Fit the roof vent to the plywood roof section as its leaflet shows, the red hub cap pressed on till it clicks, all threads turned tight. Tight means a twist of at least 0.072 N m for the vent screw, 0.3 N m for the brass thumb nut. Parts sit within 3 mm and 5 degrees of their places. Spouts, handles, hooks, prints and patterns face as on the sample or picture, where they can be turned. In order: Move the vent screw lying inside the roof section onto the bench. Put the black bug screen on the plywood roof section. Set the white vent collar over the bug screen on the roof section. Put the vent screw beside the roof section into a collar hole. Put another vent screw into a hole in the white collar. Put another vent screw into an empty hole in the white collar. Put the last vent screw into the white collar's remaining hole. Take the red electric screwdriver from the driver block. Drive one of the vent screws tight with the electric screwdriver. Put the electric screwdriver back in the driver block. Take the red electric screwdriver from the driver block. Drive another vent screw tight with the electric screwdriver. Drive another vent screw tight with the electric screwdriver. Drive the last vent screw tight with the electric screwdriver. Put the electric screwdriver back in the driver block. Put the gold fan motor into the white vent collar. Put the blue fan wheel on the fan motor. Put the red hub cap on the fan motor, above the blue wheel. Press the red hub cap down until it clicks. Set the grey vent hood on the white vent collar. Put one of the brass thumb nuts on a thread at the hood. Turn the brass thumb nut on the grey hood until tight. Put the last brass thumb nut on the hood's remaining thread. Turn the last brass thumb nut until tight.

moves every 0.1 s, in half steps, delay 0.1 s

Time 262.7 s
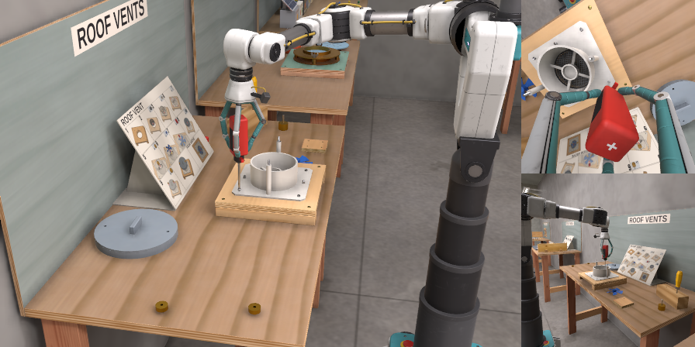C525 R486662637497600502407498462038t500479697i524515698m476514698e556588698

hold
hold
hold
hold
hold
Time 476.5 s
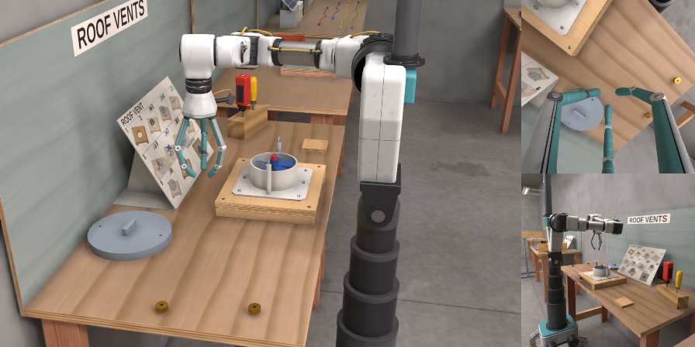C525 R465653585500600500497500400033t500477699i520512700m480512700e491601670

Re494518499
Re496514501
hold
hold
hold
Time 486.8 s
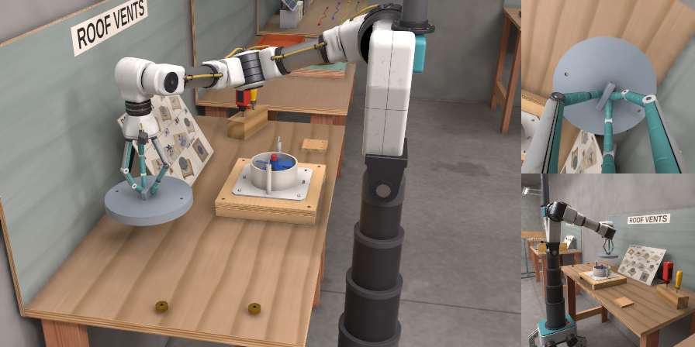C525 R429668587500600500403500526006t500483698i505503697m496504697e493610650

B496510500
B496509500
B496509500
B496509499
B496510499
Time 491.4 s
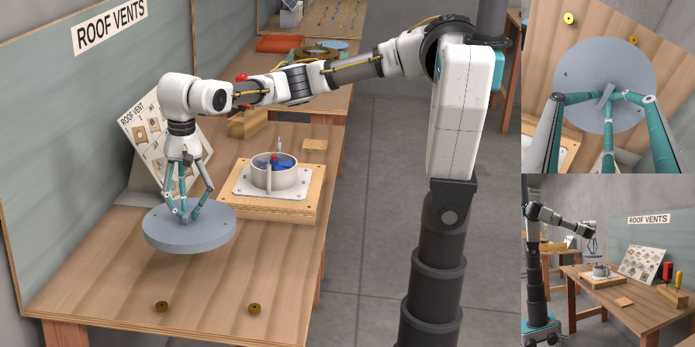C525 R456667551500600500404500527006t500483698i505504697m496504697e520610612

B501562497
B501559497
B501553497
B501544497
B501534498
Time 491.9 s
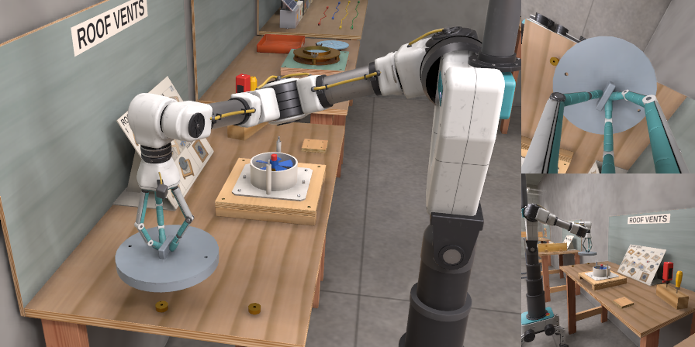C525 R449668520500600501404500528006t500483698i505503697m496504697e514610585

B501521499
hold
hold
hold
hold
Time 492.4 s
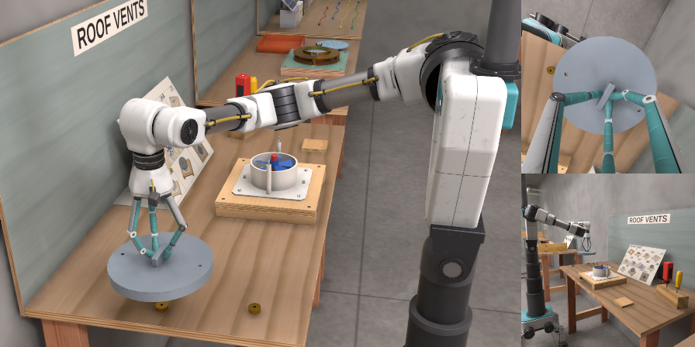C525 R448668517500600500404500528006t500483698i505503697m496504697e514610581

hold
hold
hold
hold
hold
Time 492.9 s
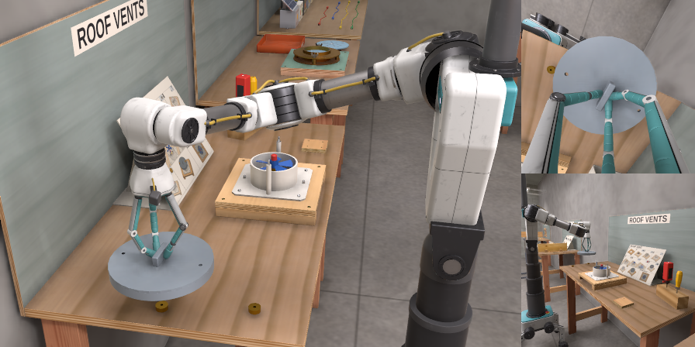C525 R448668517500600500404500528006t500483698i505503697m496504697e513610580

hold
R504494502500498500500 B500500500
R511490519500492500500
R522484543500484500500e515480554
R539476580500472500500e532466593
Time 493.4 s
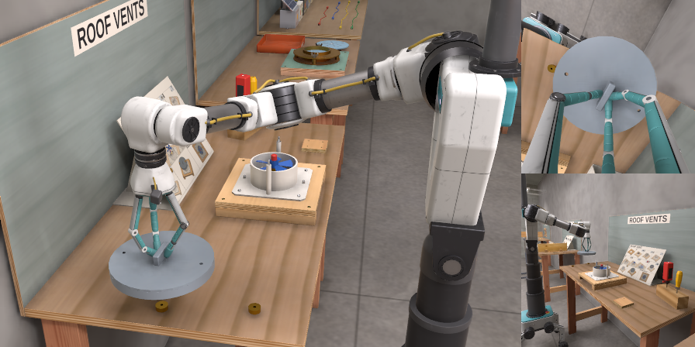C525 R449667519500600500403500525006t500483698i505504697m496504697e514609583

R554470614500460500500e549462620
R566464636500452500500e566466630
R572462644499448498500e582472631
R571462646500448497500e589470623
R572462648500448497500
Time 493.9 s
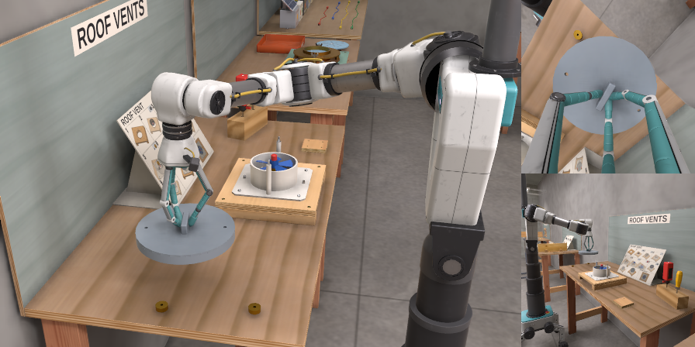C525 R461661546499600500400499494006t500483698i505503697m496504697e527603608

R571464646502446499500
R572466648502446499500
R572470648502446499500
R572474651502446499500
R573478650502446499500
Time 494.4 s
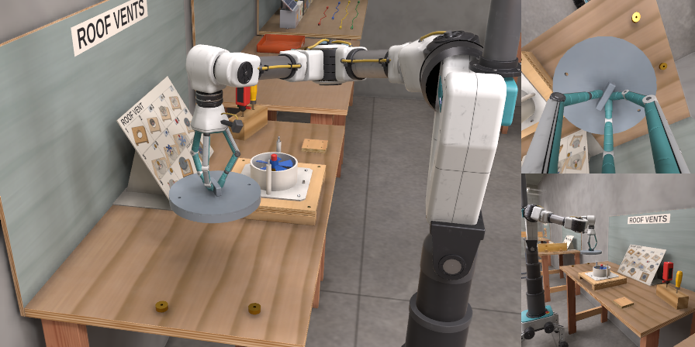C525 R475655576499600500410499457006t500483698i505503697m496504697e549597628

R572482651502446499500
R573486650502446499500
R572490651502444499500e626460549
R572494651502444499500
R572498651502446499500
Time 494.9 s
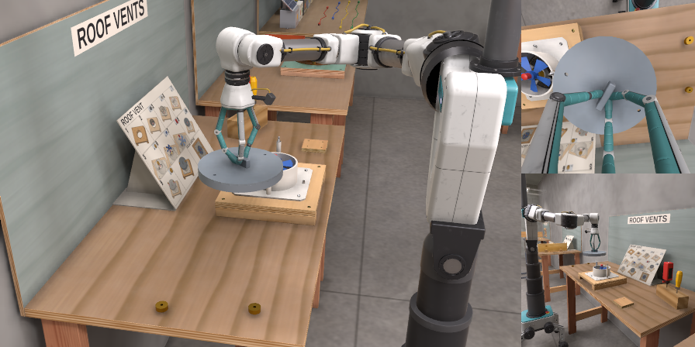C525 R489654608500600500432500427006t500483698i505503697m496504697e575590640

R572500651502446499500
R573502650502446499500
R573504650502446499500
R570504645502446499500
R562506628502452499500
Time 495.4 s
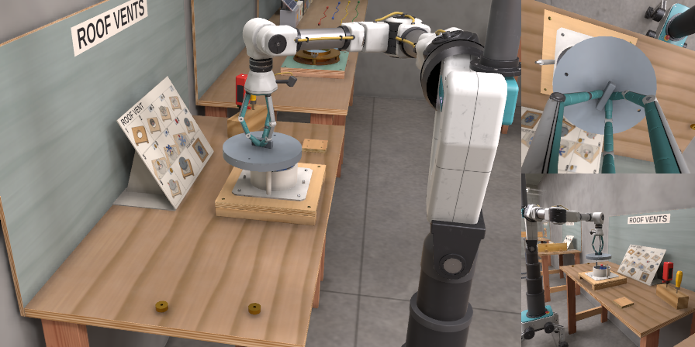C525 R503655639500600500463500407006t500483698i505503697m496504697e595584643

R550510605501460502500
R534520567501474502500
R519528533
R508524511
R503512500502498499500
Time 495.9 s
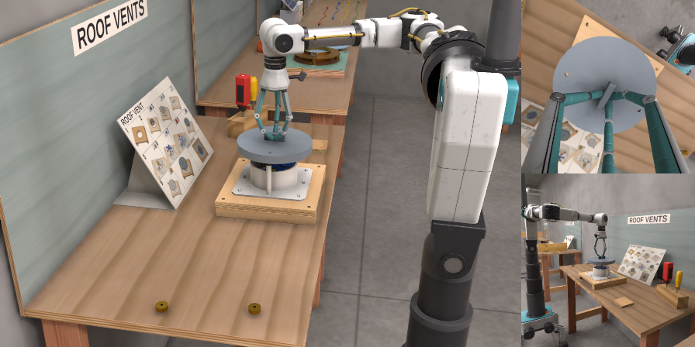C525 R510660653500600500481500402006t500483698i505503697m496504697e602582643

hold
hold
hold
R501496494500502500500
R500498493497504500500
R500502493
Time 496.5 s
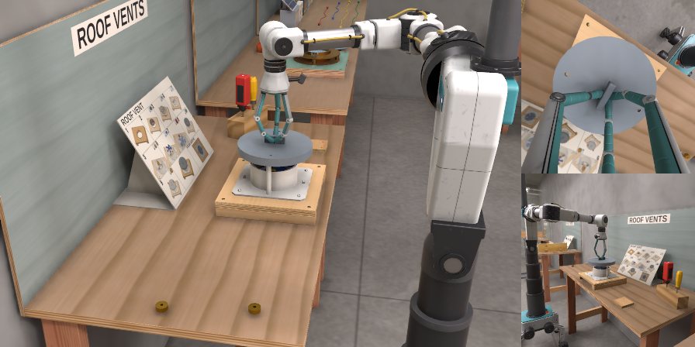C525 R510661653500600500481500402006t500483698i505503697m496504697e602582643

R498506494497504500500
R499508496
R500510497
R502510496
R502510496
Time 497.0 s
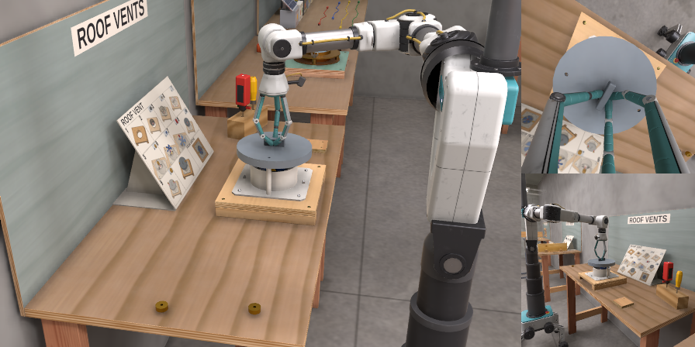C525 R510663653501600498479498402006t500483698i505503697m496504697e601583643

R502510496
R502510496
R502510496
R502510496
R500508497
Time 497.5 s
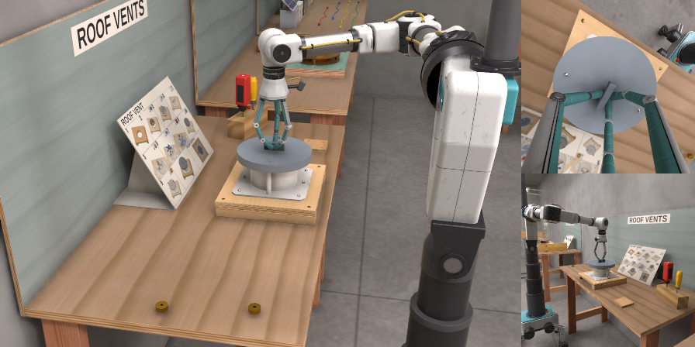C525 R510666652501600498479498402006t500483698i505503697m496504697e601583643

hold
R502494496
hold
hold
hold
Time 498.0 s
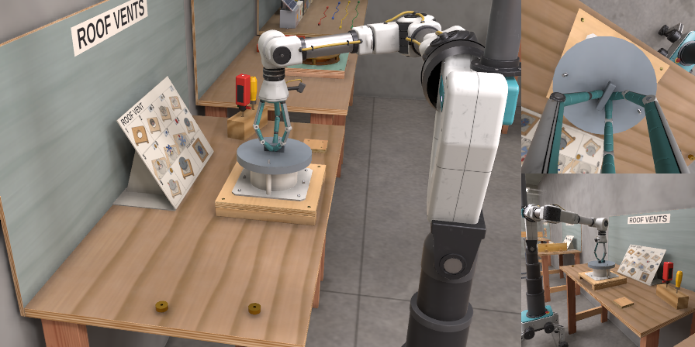C525 R510667652501600498479498402006t500483698i505503697m496504697e601584643

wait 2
R502496499t500525490i494485495m510488494
Rt500509497i498495498m502494498
Rt500499500i501500500m499500500
Rt500498500i501500500
Rt500499500i502500500m498500500
Rt500499500i502501500m498501500
Rt500495500i508504500m492503500
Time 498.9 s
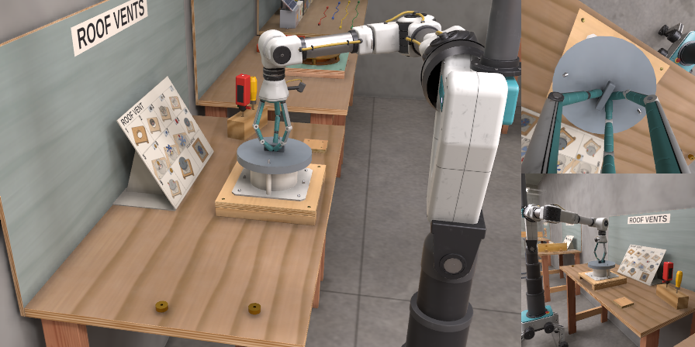C525 R510667653501600498479498402012t500480699i508505697m494506697e601584643

Rt500493500i511506501m486506501
R502498496t500495501i510505502m489505502
Rt500499501
Rt500503500m498501501
Rt500503500
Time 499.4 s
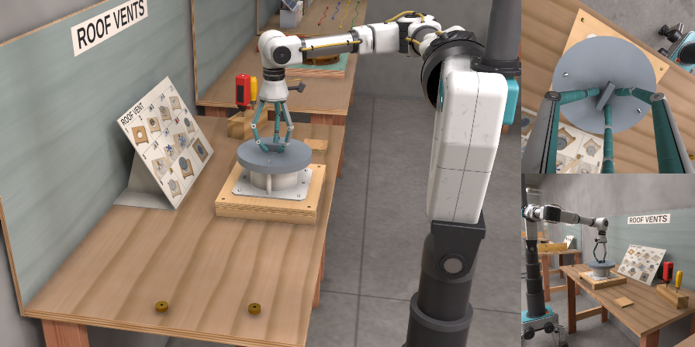C525 R510667652501600498479498402034t500474699i519511699m481511699e601584643

hold
Ri501500500
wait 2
R500470497m499500500
R502446496
R502430496501500502500
R504436495504500502500
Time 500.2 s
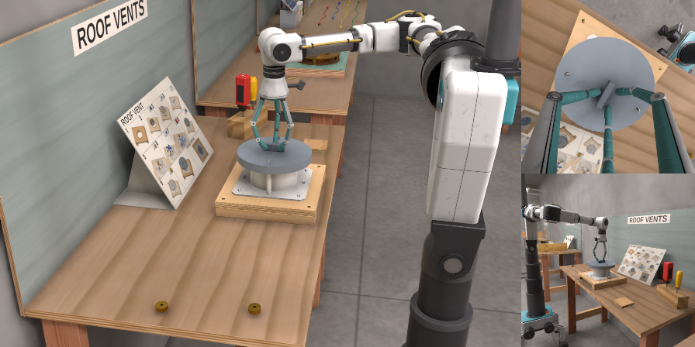C525 R510662652500600498479499402034t500476699i520511699m480511699e601582643

R502454496
hold
hold
hold
hold
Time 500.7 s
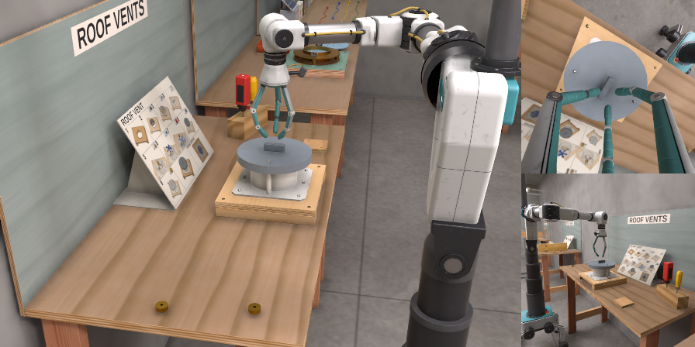C525 R510656652500600500479500402034t500476699i520511699m480511699e602581644

hold
Rt500490503i509506503m491506503
Rt500466506i530517506m471517506
Rt500445503i549529503m451528503
Rt500444497i550529497m450529497
Rt500464494i533519494m467519494
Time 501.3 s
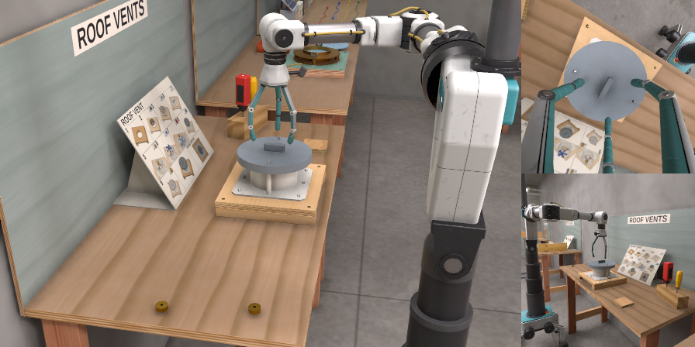C525 R510655652500600500479500402147t500419704i569540704m431540704e602581644

hold
hold
hold
R501496477500492500500t500503500i498499500m502499500
R499496458500484500500t500508500i493496500m507496500
R498496440500478500500t500512500i490494500m510495500
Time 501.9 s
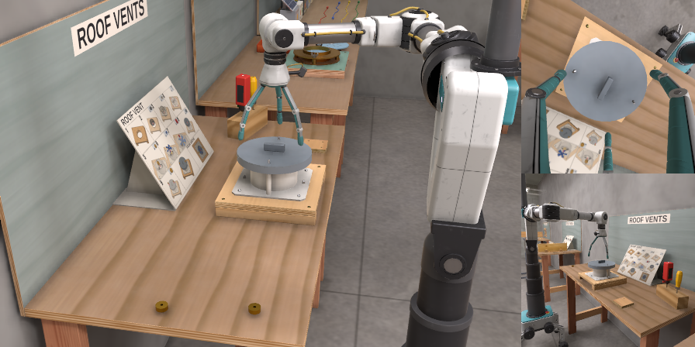C525 R510655652500600500480500402175t500405700i583548700m417548700e602581644

R496496431500474500500t500511500i490494500m509495500
R495496426500472500500t500511500i490494500m509495500
R494496425500472500500t500511500i490494500m509495500
R493496423500472500500t500511500i490494500m509495500
R493496423500472500500t500511500i490494500m509495500
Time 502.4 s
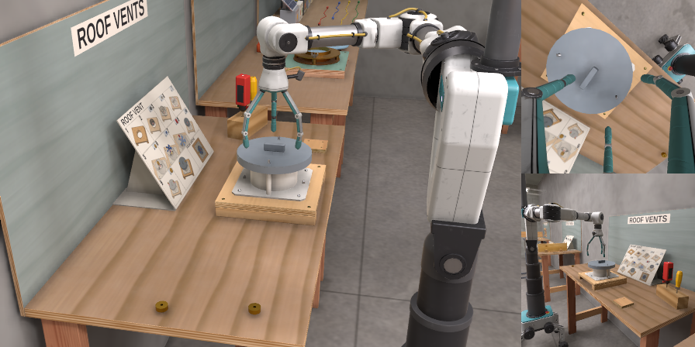C525 R508655638500600500499500400136t500426700i564537700m435538700e600582644

R494496425500470500500t500511500i490494500m509495500
R495496426500470500500t500511500i490494500m509495500
R497498425500472500500t500511500i490494500m509494500
R496498424500472500500t500511500i490494500m509494500
R496500424500472500500t500512500i490494500m509494500
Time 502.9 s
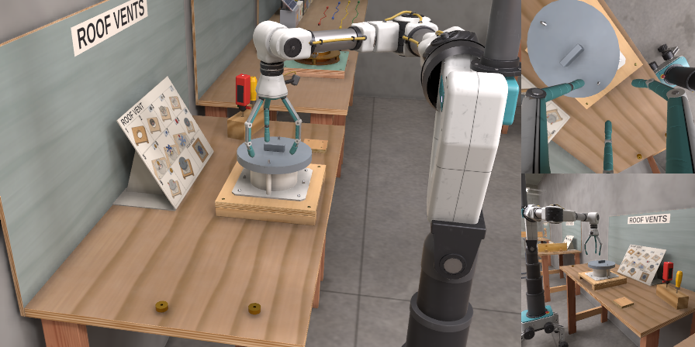C525 R507655623500600500519500402100t500444700i548527700m449529700e596585643

R494500425500472500500t500512498i490494497m510495499
R494502425500472500500t500512487i489494487m510494498
R494504425500472500500t500512477i490494478m510494488e470508497
R496506424500470500500t500512473i490494473m510494479
R494506425500472500500t500506484i496498485m510494472
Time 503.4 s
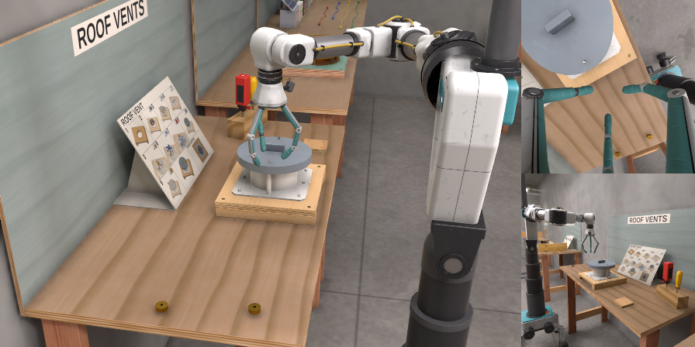C525 R506656610500600500536501407062t500464686i531517686m465520696e591587643

R496510424500472500500t500503491i498499491m507496480
R495510426500472500500t500502497i498499497m502499490
R495512426499472498500t500500499i499500499m499501501
R495514426499472498500t500507497i492496496m507496497
R495516426500472500500t500502499i497498498m503498498
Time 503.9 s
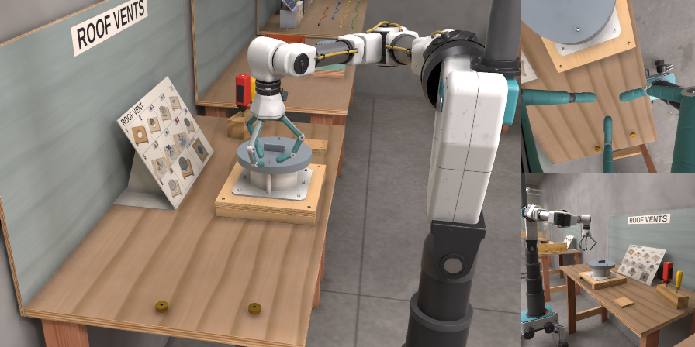C525 R504658595500600501554501416044t500472667i524514668m475515668e582591641

R495518426500472500500t500508497i492495496m509495495
R496520428500472500500t500497502i504502502m497502501
R496520434500474500500m496502502
R498514450500482500500
hold
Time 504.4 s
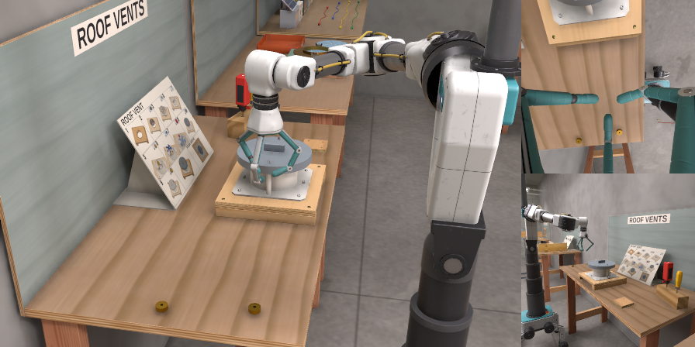C525 R503662581500600501569500428038t500474667i522512667m478513667e573596638

hold
hold
hold
R498506477498490501500
R497514455498482501500
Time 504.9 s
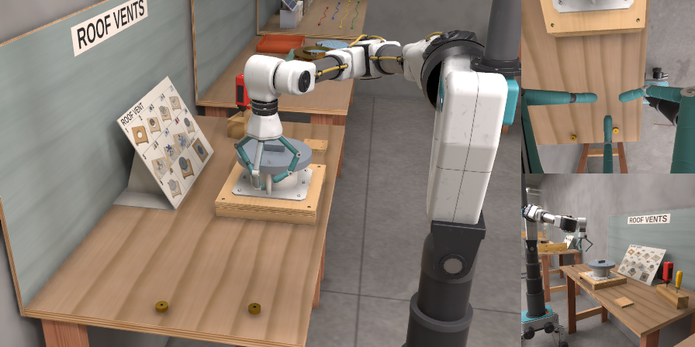C525 R502663577500600500573500432041t500473667i523513667m476513667e570598637

R496522438500476500500
R494526432500474500500
R494528432500474500500
R496530431500474500500
R497532432500476500500e459522475
